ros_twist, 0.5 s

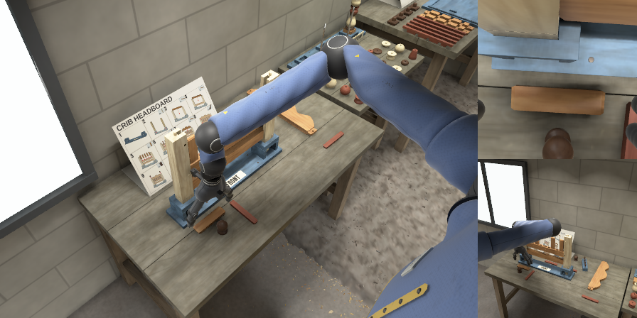R 766 -137 782, 14 -1 -99, -9 -100 0, 142, tips 0 -83 177, 15 82 178, -15 81 178. Base. Camera 198 408 1889, 42 -53 -74, -78 -63 1

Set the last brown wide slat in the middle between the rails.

twist: {linear: {x: -0.003, y: -0.001, z: -0.074}, angular: {x: 0.00, y: 0.00, z: 0.00}}
gripper: {position: 0.142}
thumb: {thumb_x: 0.000, thumb_y: 0.000, thumb_z: 0.000}
index: {index_x: 0.000, index_y: 0.000, index_z: 0.000}
middle: {middle_x: 0.000, middle_y: 0.000, middle_z: 0.000}
cmd_vel: {linear: {x: 0.000, y: 0.000}, angular: {z: 0.000}}
